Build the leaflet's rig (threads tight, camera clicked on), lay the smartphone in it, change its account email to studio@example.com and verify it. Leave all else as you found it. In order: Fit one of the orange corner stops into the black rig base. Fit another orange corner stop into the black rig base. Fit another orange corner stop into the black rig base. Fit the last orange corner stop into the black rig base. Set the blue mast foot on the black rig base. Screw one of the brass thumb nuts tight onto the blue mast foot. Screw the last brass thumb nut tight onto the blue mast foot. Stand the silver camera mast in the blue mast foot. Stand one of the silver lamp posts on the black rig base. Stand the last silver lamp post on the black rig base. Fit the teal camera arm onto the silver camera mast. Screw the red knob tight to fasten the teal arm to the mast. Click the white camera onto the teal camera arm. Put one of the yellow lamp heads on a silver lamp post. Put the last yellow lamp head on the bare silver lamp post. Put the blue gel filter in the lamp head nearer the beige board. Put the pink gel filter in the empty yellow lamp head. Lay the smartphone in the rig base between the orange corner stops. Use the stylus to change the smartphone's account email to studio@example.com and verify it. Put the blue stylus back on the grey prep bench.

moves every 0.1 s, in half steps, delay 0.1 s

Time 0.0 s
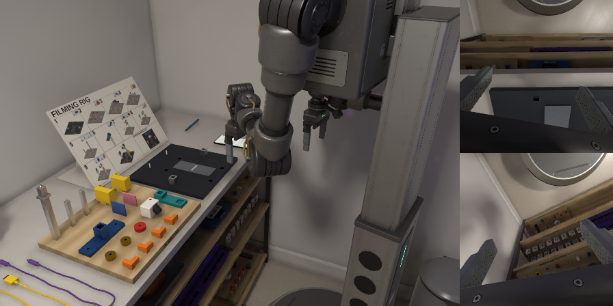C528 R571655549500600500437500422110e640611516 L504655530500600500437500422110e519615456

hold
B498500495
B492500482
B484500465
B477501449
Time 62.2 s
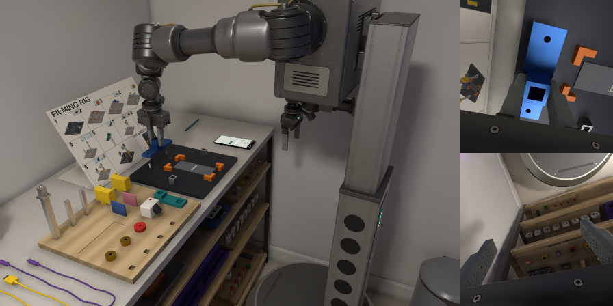C528 R556672584500600500448500414110e630628561 L427656555500600500590500457028e444555504

hold
hold
hold
hold
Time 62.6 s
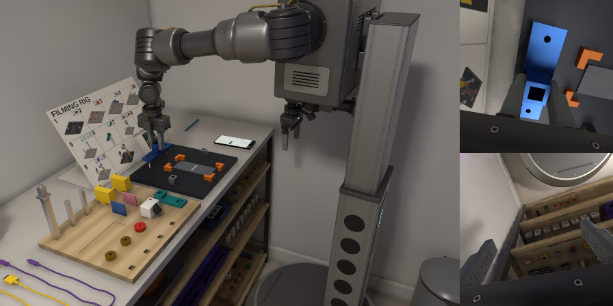C528 R556672584500600500448500414110e630628561 L427659555500600500590500457028e445558505

hold
L500498497
L500498497
hold
hold
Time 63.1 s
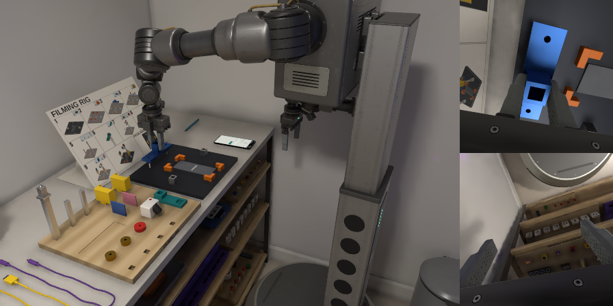C528 R556672584500600500448500414110e630628561 L427659554500600500590500457028e444558505

L500500500
L500506500500498500500
L500510500
L500510500
L501508499
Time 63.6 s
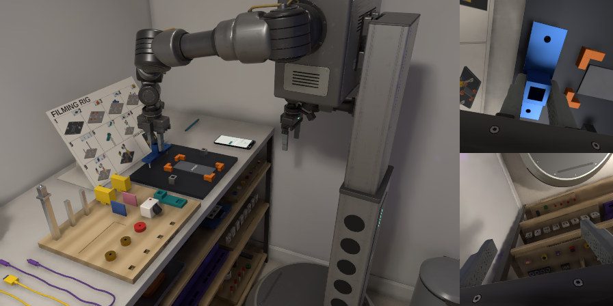C528 R556672584500600500448500414110e630628561 L427660554500600500591500458028e445559505

L501506499
L500506500
L500506500
L500506500
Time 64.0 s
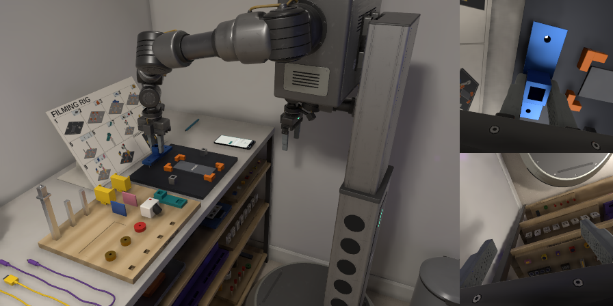C528 R556672584500600500448500414110e630628561 L427662554500600500591500458028e445560505

L500506500
L500508500
L500508500
L501508499
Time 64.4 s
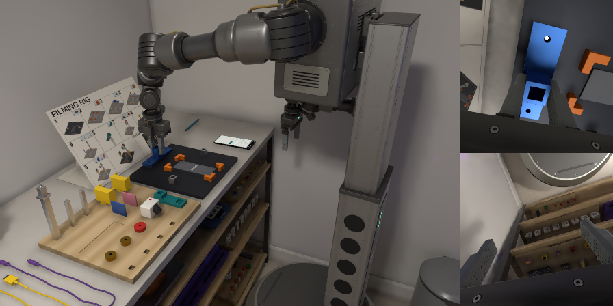C528 R556672584500600500448500414110e630628561 L427664554500600500591500458028e446561506

L501508499
L500508500
L500508500
L500508500
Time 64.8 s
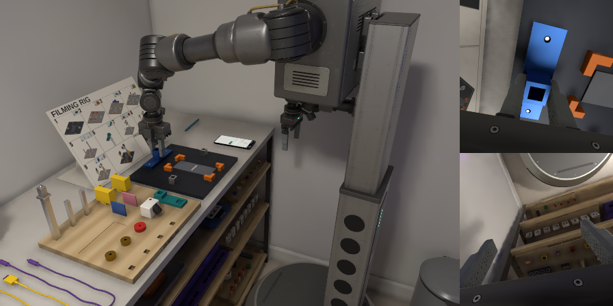C528 R556672584500600500448500414110e630628561 L427666554500600500591500458028e447563506

hold
hold
hold
L500500500
hold
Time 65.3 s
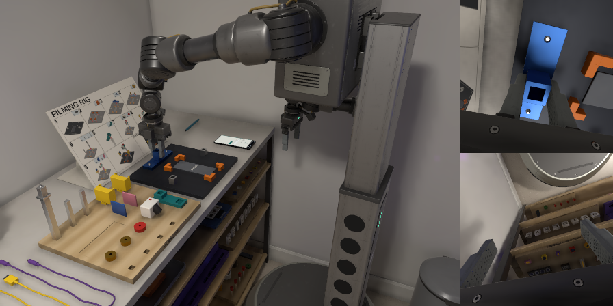C528 R556672584500600500448500414110e630628561 L427667554500600500591500458028e447563507

hold
hold
hold
L500500500500500500515
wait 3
L500490500
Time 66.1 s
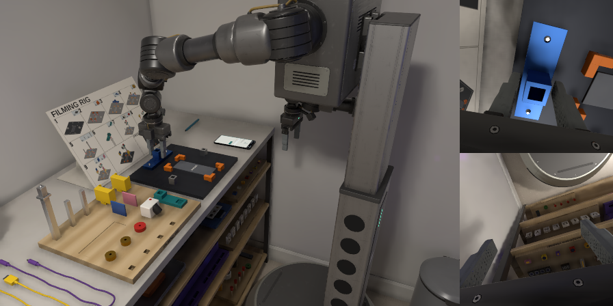C528 R556672584500600500448500414110e630628561 L427667554500600500591500458043e447563507

L500468500
L499448499
L500436497
L502442490500492500506
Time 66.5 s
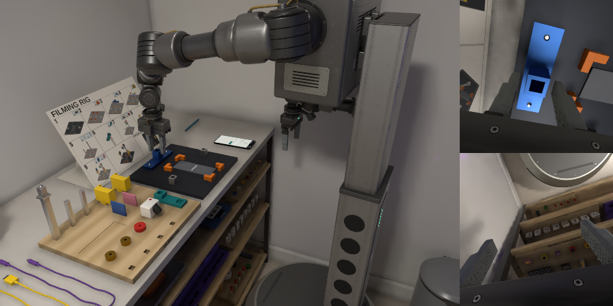C528 R556672584500600500448500414110e630628561 L427661554500600500591500458043e445559505

L501462475500478500500
L500484453499460499500
L496494432499440499500
L497500416500424500500
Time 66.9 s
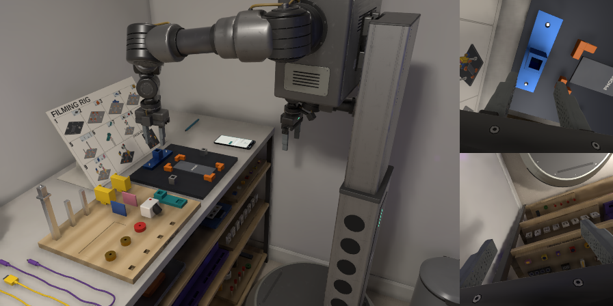C528 R556672584500600500448500414110e630628560 L427652549500600500596500473049e440553497

L499502407500416500500
L498502402500414500500
L498502402500412500500
L498502402500412500500
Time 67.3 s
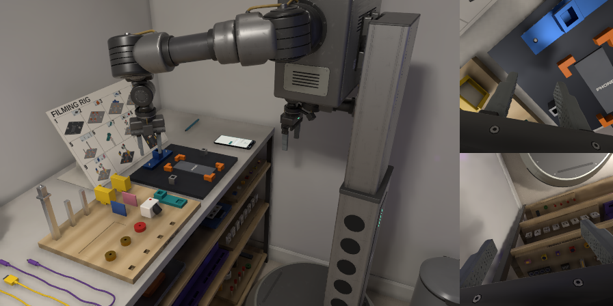C528 R556672584500600500448500414110e630628560 L426652530499600500595501531049e435556476

L498502402501412499500
L498502400500410497500
L499502401499412499500
L498502402500412500500e513500407
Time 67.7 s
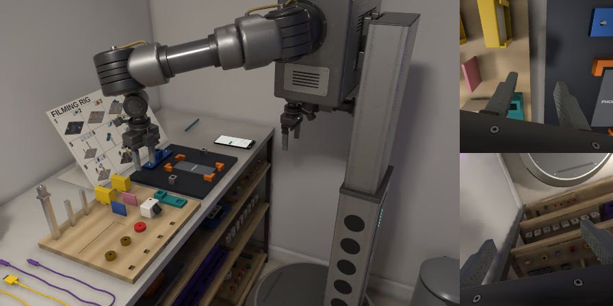C528 R556672584500600500448500414110e630628560 L426652509500600500556500583049e434559454

L498500405500412500500e517496408
L499502404499412499500e522496413
L498502402499412499500
L498500402500412500500
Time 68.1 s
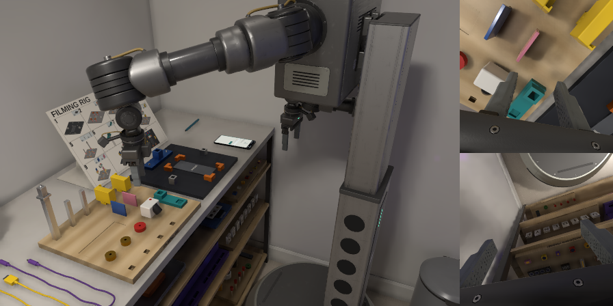C528 R556672584500600500448500414110e630628560 L425653488500600500494500600049e438559434

L498502402500412500500
L498502402500412500500
L498502402500412500500
L498500402500412500500
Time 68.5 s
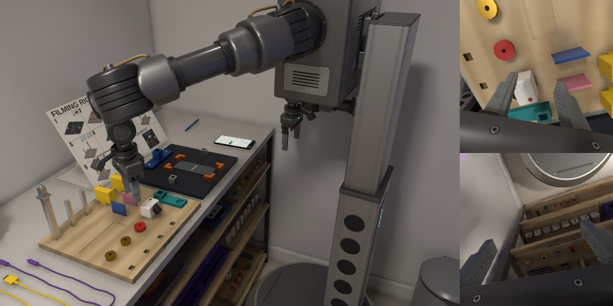C528 R556672584500600500448500414110e630628560 L425653467500600500434500575049e445558416

L498500408500416500500
L497508419500426500500
L498522435500442500500
L498534458500462500500
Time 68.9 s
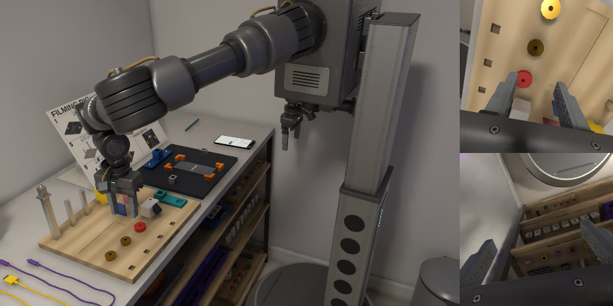C528 R556672584500600500448500414110e630628560 L424654447500600501403500524049e454556403

L499542479500480500500
L500538494
L500520500
L500504500
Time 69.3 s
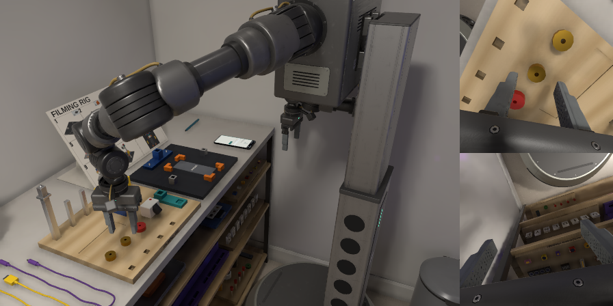C528 R556672584500600500448500414110e630628561 L424662441500600501400500505049e456558401

hold
hold
hold
L500518503e493504510
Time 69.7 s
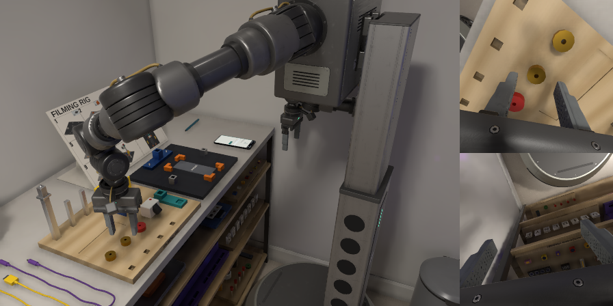C528 R556672584500600500448500414110e630628561 L424662441500600501400500505049e456559402

L500538503
L500542503
L500536500
L500522500
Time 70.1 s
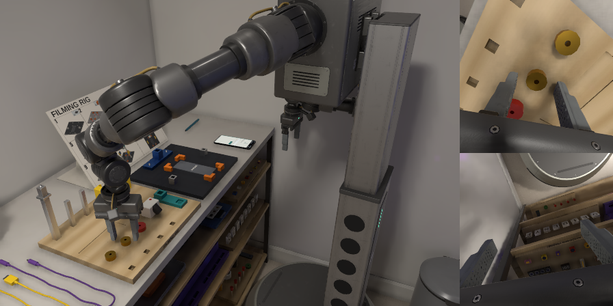C528 R556672584500600500448500414110e630628561 L424669442500600501400500505049e454561404

hold
hold
L500500500500500500460
L500500500500500500460
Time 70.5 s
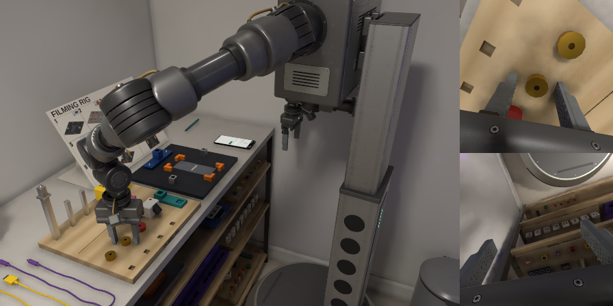C528 R556672584500600500448500414110e630628561 L424671442500600501400500505049e454562405

L500500500500500500460
L500500500500500500461
hold
hold
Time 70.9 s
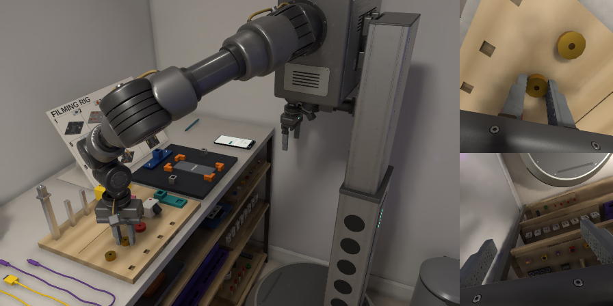C528 R556672584500600500448500414110e630628561 L424671442500600501400500505025e454563405

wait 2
L500472500
L500446503
L500432511500496500500
L502432526500490500500
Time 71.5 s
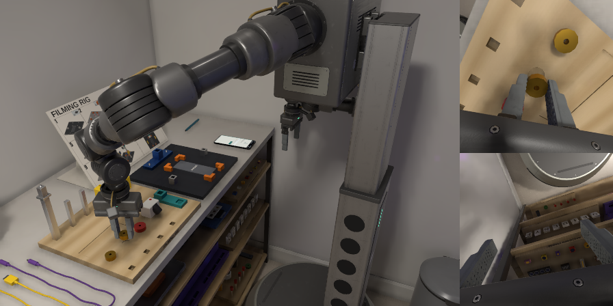C528 R556672584500600500448500414110e630628561 L424664442500600501400500505025e455560403

L500454555500480500500
L497478583499468499500
L495494610499460499500
L493496623500456500500e450522587
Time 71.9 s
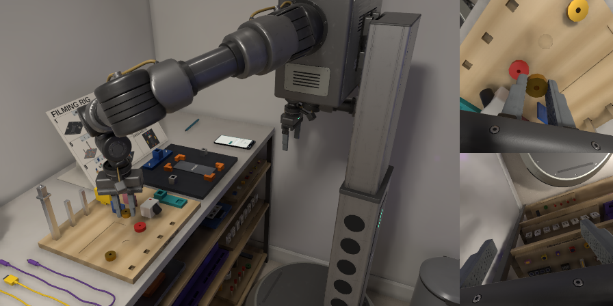C528 R556672584500600500448500414110e630628561 L424656455500600500401500487025e452558406

L496498626500454500500e453520595
L498496624500452500500e457518602
L499496629500452500500e458510612
L497496627500452500500e462498617
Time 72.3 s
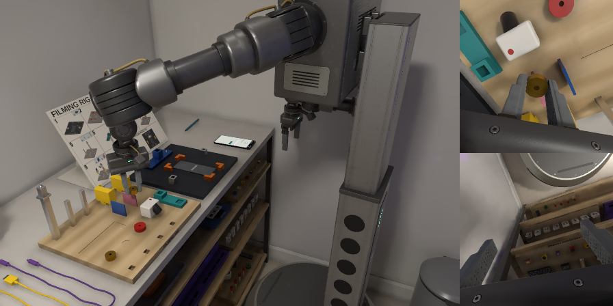C528 R556672584500600500448500414110e630628561 L423655482500600500411500454025e442563427

L496496626500452500500e469494621
L496496623500452500500e481498618
L497496627500452500500e489496621
L497496627500452500500e498498624
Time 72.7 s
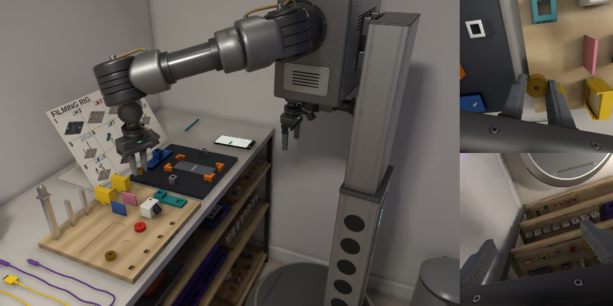C528 R556672584500600500448500414110e630628561 L422655509500600500433500426025e435563452

L496496623501454501500e506504622
L496500615501456501500e516508615
L498514593501464501500
L499530568500474500500
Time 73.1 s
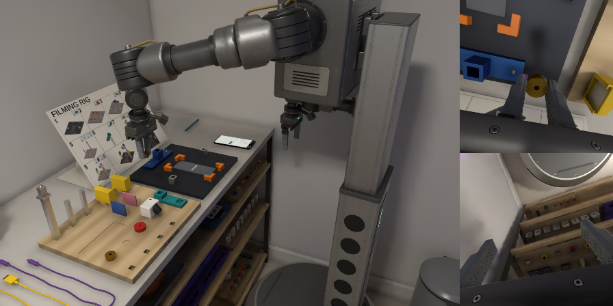C528 R556672584500600500448500414110e630628561 L421655535500600500461500408025e437563478

L499542537500486500500
L500542514
L500530500501498501500
hold
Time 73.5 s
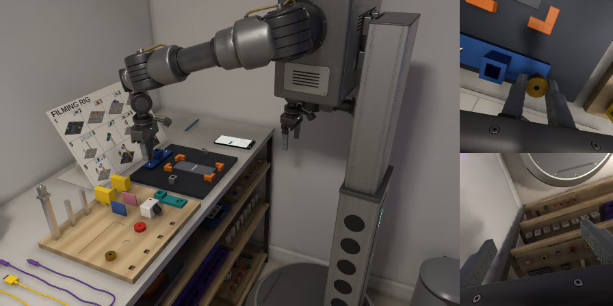C528 R556672584500600500448500414110e630628561 L421663542500600500469500405025e441568491

hold
hold
L501504501
L500508503
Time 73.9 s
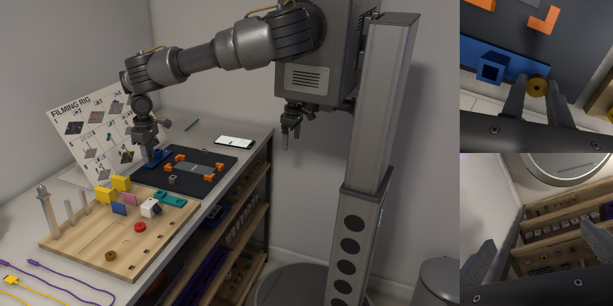C528 R556672584500600500448500414110e630628561 L421664542500600500470500405025e442569491

L499512501
L500512500
L501510499
L500506500
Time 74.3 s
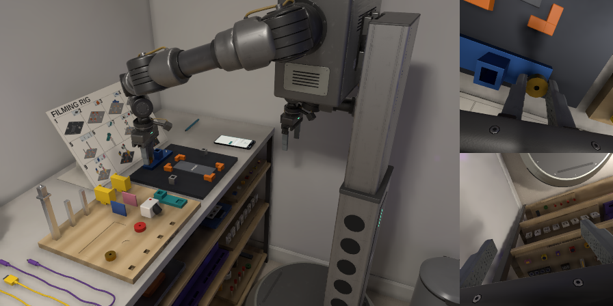C528 R556672584500600500448500414110e630628560 L421666542500600500470500405025e443571492

L500504500
L500504500
L500504500
L500504500
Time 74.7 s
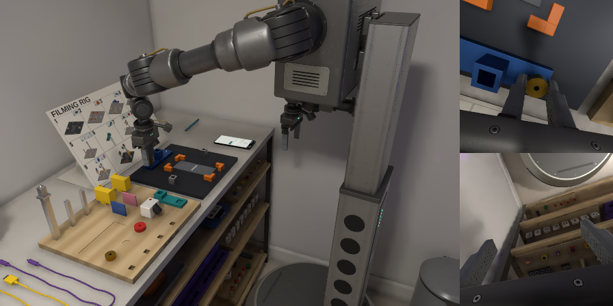C528 R556672584500600500448500414110e630628561 L421667542500600500470500405025e443571492

hold
hold
hold
L500502500500546500500
